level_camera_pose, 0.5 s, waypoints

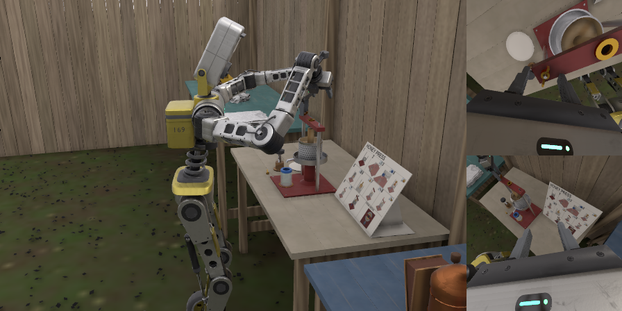R 317 362 1675, 37 66 65, 87 0 -50, 52. L 347 589 2305, 1 100 1, -45 1 -89, 56. Base. Camera 946, -1 33 94, 100 3 0
R579591669537566565587500450052 L587647826501600501455501411056 B500500500

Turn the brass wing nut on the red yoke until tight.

R579590669 L587647826501600500455501411016
